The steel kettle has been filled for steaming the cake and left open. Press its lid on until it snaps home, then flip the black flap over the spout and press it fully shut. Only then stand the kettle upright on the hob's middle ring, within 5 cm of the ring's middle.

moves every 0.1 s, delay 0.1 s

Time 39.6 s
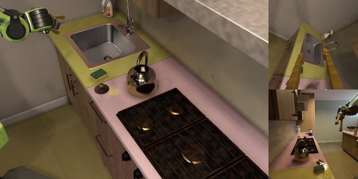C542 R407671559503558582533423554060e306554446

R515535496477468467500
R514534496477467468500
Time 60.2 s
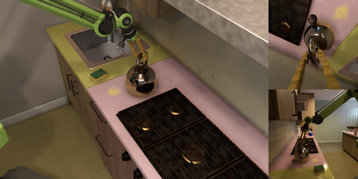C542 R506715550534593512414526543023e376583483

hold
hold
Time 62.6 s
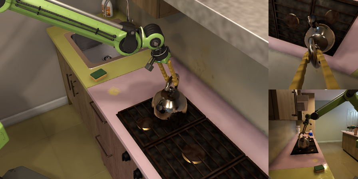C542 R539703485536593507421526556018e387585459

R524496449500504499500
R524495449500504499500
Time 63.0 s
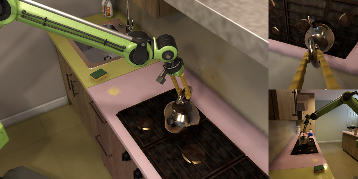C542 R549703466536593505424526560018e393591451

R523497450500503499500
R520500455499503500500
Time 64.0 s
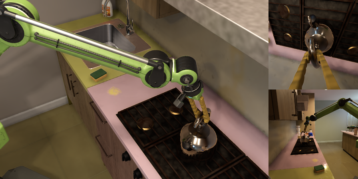C542 R563708439536593503428526564018e404603440

hold
R498495499
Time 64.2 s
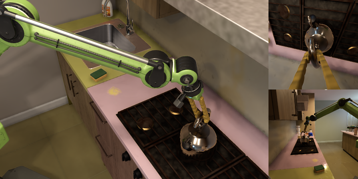C542 R563708438536593503428526564018e404603440

hold
hold
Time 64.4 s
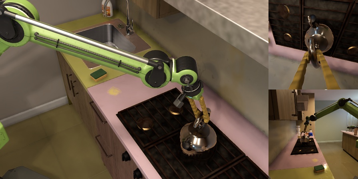C542 R563708439536593503428526564018e404603440

R498498499
R498501500
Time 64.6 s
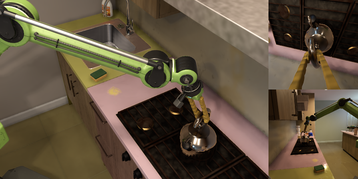C542 R563708438536593502428526564018e404603440

R498503499
R498502498
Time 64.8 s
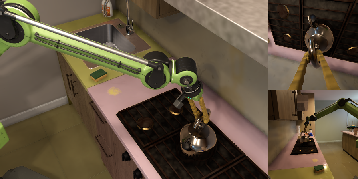C542 R563710439536593503428526564018e404603440

R498500499
hold
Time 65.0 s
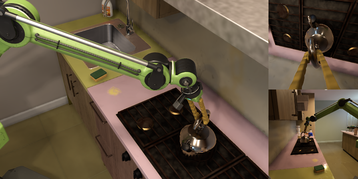C542 R563710438536593503428526564018e404604440

R499498499
hold
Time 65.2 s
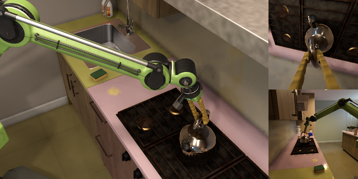C542 R562710438536593503428526564018e404604440

R500501499500500500530
hold
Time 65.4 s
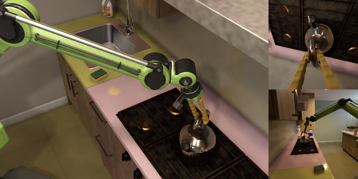C542 R562710438536593503428526564018e404604440

hold
hold
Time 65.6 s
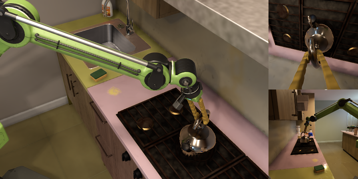C542 R563711438536593503428526564022e405604440

hold
hold
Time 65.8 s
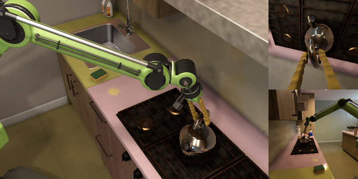C542 R563711439536593503428526564038e405604440

hold
hold
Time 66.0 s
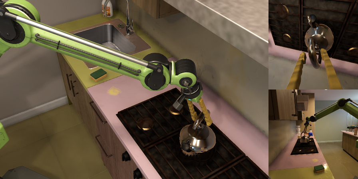C542 R563711439536593503428526564048e405604440

R499498499500500500509
R497493498
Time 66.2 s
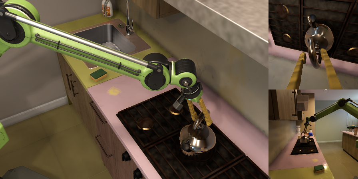C542 R563711439536593503428526564048e405604440

R493485498
R490475498
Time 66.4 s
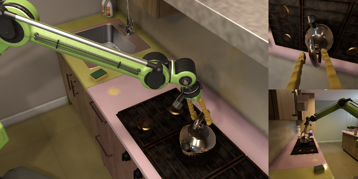C542 R562709438536593502428526564054e404603440

R487468498
R486465498
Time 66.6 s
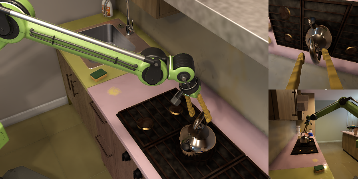C542 R560705438536593502428526564057e402600440

R487467498
R490474498
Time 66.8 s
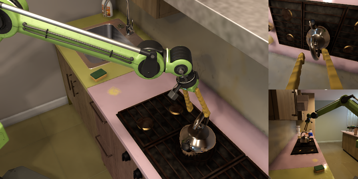C542 R557696438536593502428526564057e398596440

R493482498
R496491498
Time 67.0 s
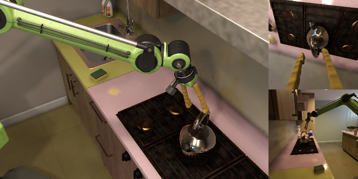C542 R555692438536593502428526564057e395592440

R499497499
hold
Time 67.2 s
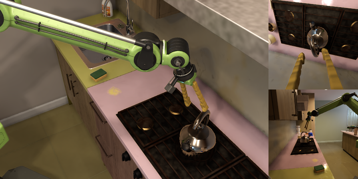C542 R554690438536593502428526564057e394591440

hold
hold
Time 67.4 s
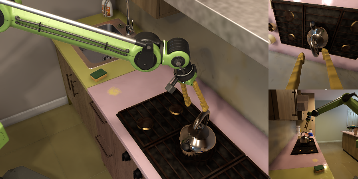C542 R554690438536593502428526564057e394591440

hold
hold
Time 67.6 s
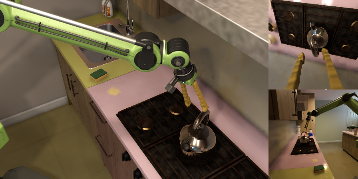C542 R554690438536593502428526564057e394591440

hold
hold
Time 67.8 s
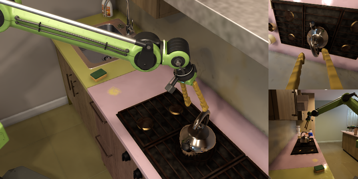C542 R554690438536593502428526564057e394591440

hold
hold
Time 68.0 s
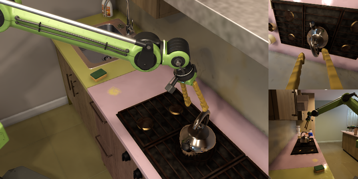C542 R554690438536593502428526564057e394591440

hold
hold
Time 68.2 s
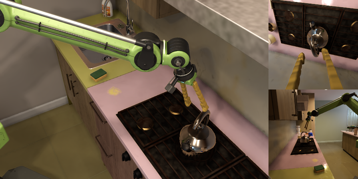C542 R554690438536593502428526564057e394591440

done
